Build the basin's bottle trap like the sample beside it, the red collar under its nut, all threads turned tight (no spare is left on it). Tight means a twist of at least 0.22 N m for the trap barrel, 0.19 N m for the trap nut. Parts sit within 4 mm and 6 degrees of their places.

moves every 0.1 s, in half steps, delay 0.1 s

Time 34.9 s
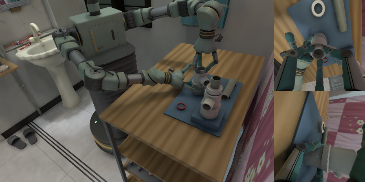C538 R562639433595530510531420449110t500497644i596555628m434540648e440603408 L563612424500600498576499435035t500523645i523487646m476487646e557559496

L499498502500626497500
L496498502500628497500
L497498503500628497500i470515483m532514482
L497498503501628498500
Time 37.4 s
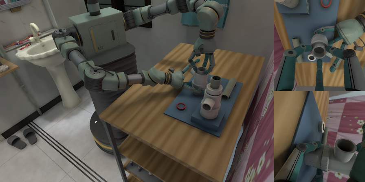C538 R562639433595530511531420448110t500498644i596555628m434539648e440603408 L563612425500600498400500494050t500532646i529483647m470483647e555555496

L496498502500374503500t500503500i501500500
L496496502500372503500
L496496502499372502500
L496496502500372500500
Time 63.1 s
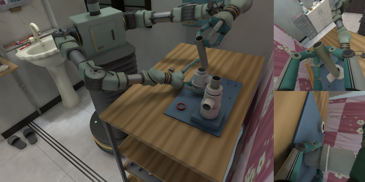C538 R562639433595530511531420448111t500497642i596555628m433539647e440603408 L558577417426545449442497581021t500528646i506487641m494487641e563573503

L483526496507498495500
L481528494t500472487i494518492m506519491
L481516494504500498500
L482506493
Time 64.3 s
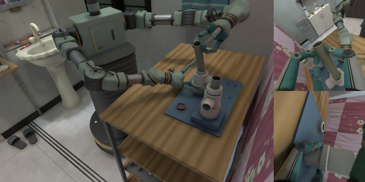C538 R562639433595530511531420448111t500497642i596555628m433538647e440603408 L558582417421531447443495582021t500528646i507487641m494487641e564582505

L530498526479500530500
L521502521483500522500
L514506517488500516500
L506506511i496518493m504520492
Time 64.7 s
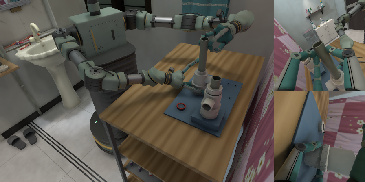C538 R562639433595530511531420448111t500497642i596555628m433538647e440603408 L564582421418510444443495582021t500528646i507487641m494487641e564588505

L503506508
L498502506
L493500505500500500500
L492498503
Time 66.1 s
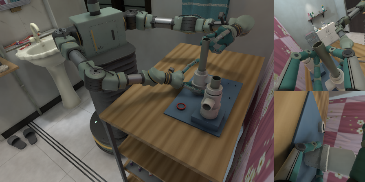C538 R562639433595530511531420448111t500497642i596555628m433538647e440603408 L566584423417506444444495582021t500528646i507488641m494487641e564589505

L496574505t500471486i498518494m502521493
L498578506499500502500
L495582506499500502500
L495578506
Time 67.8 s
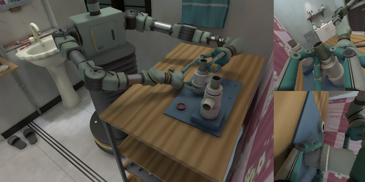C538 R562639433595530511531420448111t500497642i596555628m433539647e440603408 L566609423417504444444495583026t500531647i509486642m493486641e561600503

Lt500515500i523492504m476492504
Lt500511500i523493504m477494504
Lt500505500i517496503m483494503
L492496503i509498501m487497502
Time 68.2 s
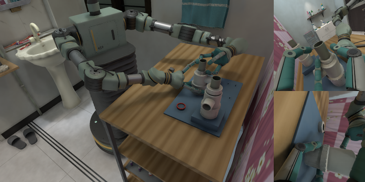C538 R562639433595530511531420448111t500497642i596555628m433539648e440603408 L566608423417504444444495583060t500544647i530479646m474479645e562600503

Lm487498502
Li503500500m488499501
Lm488500501
L492498503m488501501
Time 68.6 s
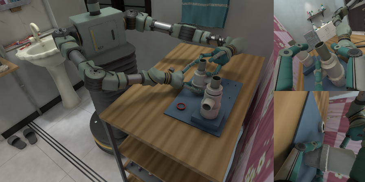C538 R562639433595530511531420448111t500497642i596555628m434538648e440603408 L566608423417504444444495583068t500543647i537478646m467476646e562600503

Lm488501501
L492498506m488502500
L490494505m488502500
L490488505
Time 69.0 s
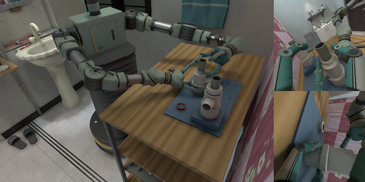C538 R562639433595530511531420448111t500497642i596555628m434538648e440603408 L566607423417504444444495583071t500543647i537479646m463476647e562600504

L492476503m489503500
L493460505m491504500
L490450502497500492500m495504500
L487448499491502474500m500503500
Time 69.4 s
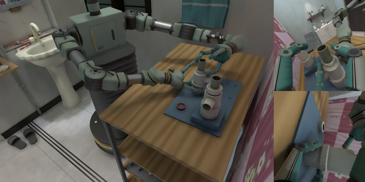C538 R562639433595530510531420448111t500497642i596555628m434538648e440603408 L566603423417504444444495583076t500543647i537479646m453479647e563598506

L478448492484506452500m507500500
L470450482477512432500m509499500
L460454473472518420500
L452462466470524416500m504499500
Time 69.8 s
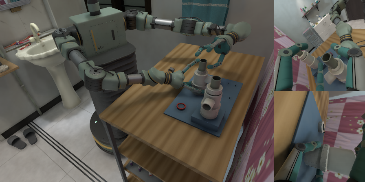C538 R562639433595530511531420448111t500497642i596555628m434538648e440603408 L563595421419525446451522584072t500543647i537479646m460479647e564587506

L449472464471530414500
L448480463476536415500
L449488461479544418500
L446498458482548420500
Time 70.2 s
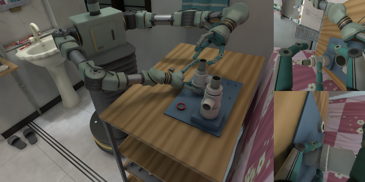C538 R562639433595530511531420448111t500497642i596555628m434538648e440603408 L554591413434561456497556583071t500543647i537479646m462478647e562575500

L446508458485554423500
L445518460489558427500
L446530461495562429500
L446546461500566433500
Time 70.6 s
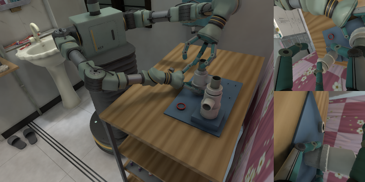C538 R562639433595530511531420448111t500497642i596555628m434538648e440603408 L546594407453582469545553572071t500543647i537479646m462478647e554565489

L449564461504570435500
L451586462508572438500
L457608468513570445500
L464628474515562455500
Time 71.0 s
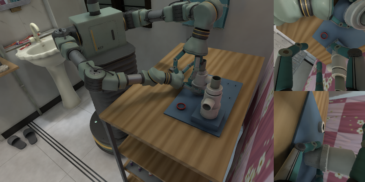C538 R562639433595530511531420448111t500497642i596555628m434538648e440603408 L538608400481597487588523542071t500543647i537479646m462478647e543563475

L475626483515550465500
L485606493511534478500
L493572499506520487500
L496536502
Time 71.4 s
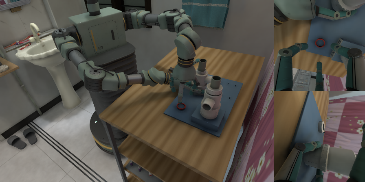C538 R562639433595530511531420448111t500497642i596555628m434538648e440603408 L535630397499600499599501515071t500543647i537479646m462478647e537571468

hold
L497498503500500500500
hold
L497496503
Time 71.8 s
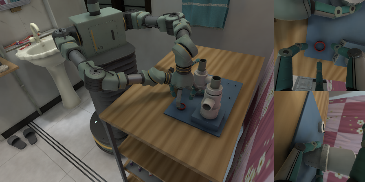C538 R562639433595530511531420448111t500497642i596555628m434538648e440603408 L535633397500600500599500512071t500543647i537479646m462478647e537572468

L497504503t500495500i496502501m505503500
L499518502
L500530503500498500500t500495500i496502500m505503500
L502534501t500495500i495503500m505503500
L499532502t500495500i495503500m505503500
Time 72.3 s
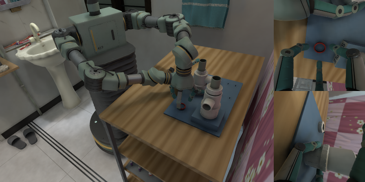C538 R562639433595530511531420448111t500497642i596555628m434538648e440603408 L535637397500600500599500513061t500538647i534481647m467481647e537575468

L499530502t500494500i495503500m505503500
L496520502t500494500i495503500m505503500
L497510503t500494500i495503500m505503500
Lt500494500i495503500m505503500
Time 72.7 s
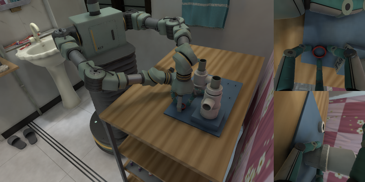C538 R562639433595530511531420448111t500497642i596555628m434538648e440603408 L536643396500600500599500513046t500531647i527484647m473484647e537578467

L497498503t500494500i495503500m505503500
Lt500494500i495503500m505503500
Lt500499499i498501499m502501499
Lt500495498i493504497m507504497
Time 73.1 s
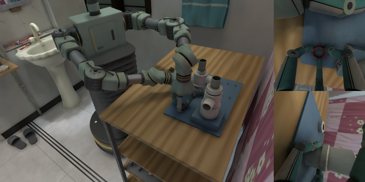C538 R562639433595530511531420448111t500497642i596555628m434538648e440603408 L536643397500600500599500513037t500526647i524486647m477487648e537578467

Lt500491496i488507494m512507494
L500498503t500488495i485508493m515509493
L502498501i486508494
Lt500489496m514508494
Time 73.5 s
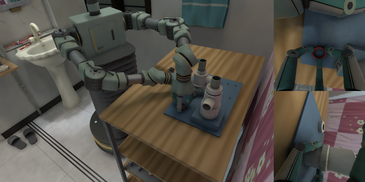C538 R562639433595530511531420448111t500497642i596555628m434538648e440603408 L536643396500600500599500513035t500525646i522487646m478487646e537578467

hold
L497496503
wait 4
L497490503
L497482503
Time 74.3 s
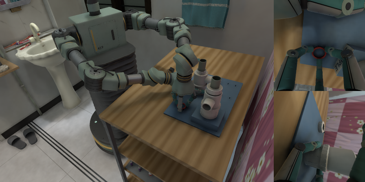C538 R562639433595530511531420448111t500497642i596555628m434538648e440603408 L536642396500600500599500513035t500525646i522487646m478487646e537578467

L497462503
L499442504
L502416507499500502500
L506396511496500502500
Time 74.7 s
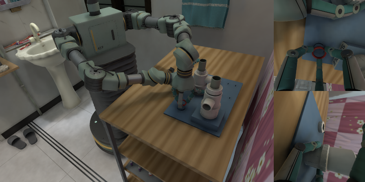C538 R562639433595530511531420448111t500497642i596555628m434538648e440603408 L536634397500600500599500513035t500525646i522487646m478487646e538572468

L514378520496500502500
L523368531495500503500
L537368543492500503500
L546374553490500505500
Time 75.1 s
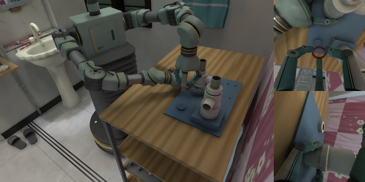C538 R562639433595530511531420448111t500497642i596555628m434538648e440603408 L541611401498600496599503513035t500525646i522487646m478487646e541559475

L560388565489500506500
L569402576486500507500
L580428585485500508500
L583456591483500507500
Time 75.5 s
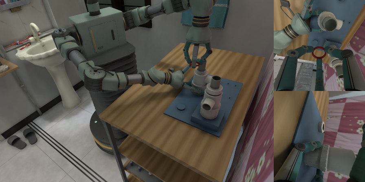C538 R562639433595530511531420448111t500497642i596555628m434538648e440603408 L554592414494599487599508513035t500525646i522487646m478487646e550550491

L569494576486500507500e557528584
L546522553489500506500
L522528527495500503500
L508514509
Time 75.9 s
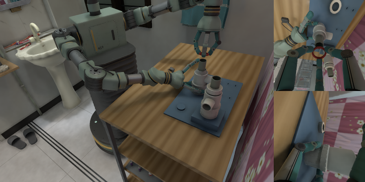C538 R562639433595530511531420448111t500497642i596555628m434538648e440603408 L564594425490597479598513512035t500525646i522487646m478487646e560555505

hold
L496496502500500500500
hold
hold
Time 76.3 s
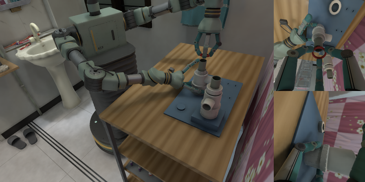C538 R562639433595530511531420448111t500497642i596555628m434538648e440603408 L564595425490597479598513512035t500525646i522487646m478487646e560555505

hold
L494504500
L493512499501500498500
L492518501
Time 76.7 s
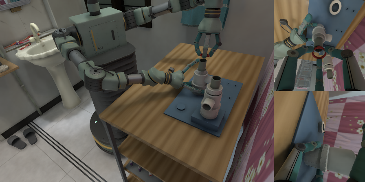C538 R562639433595530511531420448111t500497642i596555628m434538648e440603408 L564596425490597479598513512035t500525646i522487646m478487646e560556505

L492518501501500496500
L494514500
L496510499
L495504496
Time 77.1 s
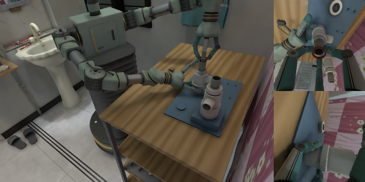C538 R562639433595530511531420448111t500497642i596555628m434538648e440603408 L564599425492598480599511512035t500525646i522487646m478487646e561558505

L492500493
L491498492503500500500
L491500492504500498500
L494500495510500495500
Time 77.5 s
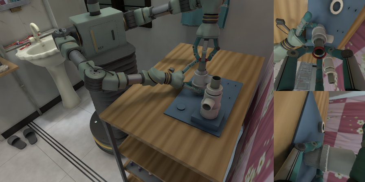C538 R562639433595530511531420448111t500497642i596555628m434538648e440603408 L563600424492598481599511512035t500525646i522487646m478487646e560558503

L495500496515500492500
L494500498521500491500
L494500498523500491500
L496502502522500490500
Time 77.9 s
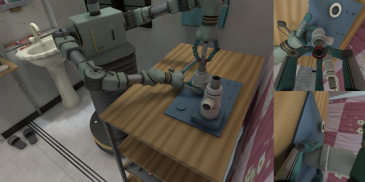C538 R562639433595530511531420448111t500497642i596555628m434538648e440603408 L563600423497600495599504513035t500525646i522487646m478487646e555554496

L499502504519500490500
L499502507514500493500
hold
hold
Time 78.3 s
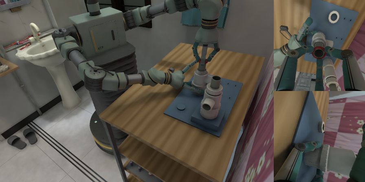C538 R562639433595530511531420448111t500497642i596555628m434538648e440603408 L563601424501600502599499513035t500525646i522487646m478487646e552552492

hold
L496512502
L494530500497500500500
L496542502i487509495
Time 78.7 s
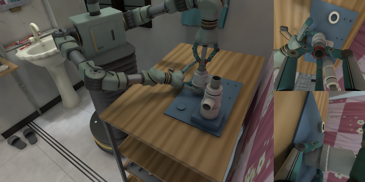C538 R562639433595530511531420448111t500497642i596555628m434538648e440603408 L563605424501600502599499513035t500525646i522487646m478487646e553553492

L496542502497500500500
L497534503
L496526502
L496512502498500499500
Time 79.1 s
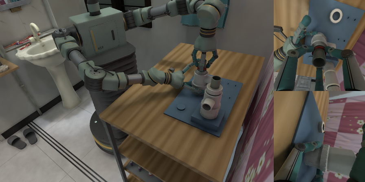C538 R562639433595530511531420448111t500497642i596555628m434538648e440603408 L563611424500600501599499513035t500525646i523487647m478487646e555558494

L497504500
hold
hold
L496498502500498500500t500492497i489506496m510506496
L496498502500494500500t500497499i496502499m503502499
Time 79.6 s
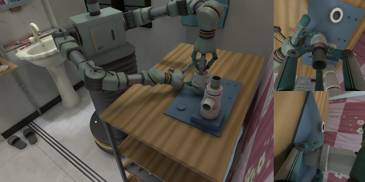C538 R562639433595530511531420448111t500497642i596555628m434538648e440603408 L563612424501600500599499513035t500525646i523487647m478487646e556559494

L497498503500492500500t500501500i501500500m499500500
L499496502500492500500t500502500i502499500m498499500
L499480502500494500500t500503500i503498500m497498500
L499460502500494500500t500504500i503498500m497498500
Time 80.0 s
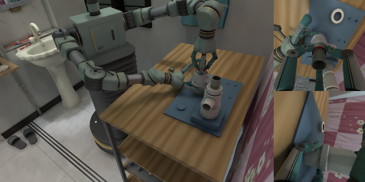C538 R562639433595530511531420448111t500497642i596555628m434539648e440603408 L563611424501600500598499517039t500527647i525486647m476486647e555558494

L497440503498492499500t500511500i509494500m490494500
L499430504500488500500t500519500i515491500m484491500
L506424508500482500500t500517500i515491500m485491500
L517424514500472500500t500511500
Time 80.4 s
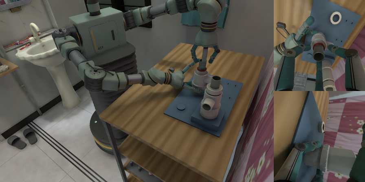C538 R562639433595530511531420448111t500497642i596555628m434538648e440603408 L564601424500600500597500523067t500542647i536480647m465479647e553552494

L548446534500444500500
L574478552500418500500m498499500
L588536561500410500500
L583584557500418500500
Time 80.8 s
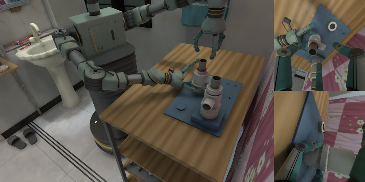C538 R562639433595530511531420448111t500497642i596555628m433538648e440603408 L574593431500600500581500558082t500549647i543476647m458475647e555550498

L568614546500430500500
L551618536498442499500
L536614526498452499500
L527610521498462499500
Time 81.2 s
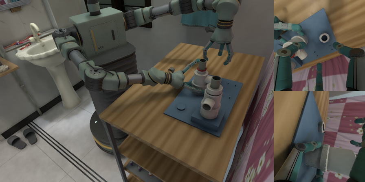C538 R562639433595530511531420448111t500497642i596555628m434539648e440603408 L587617439500600500546500589082t500549647i543475647m458475647e563564506

L517598514500470500500
L509582511500476500500
L503550505
hold
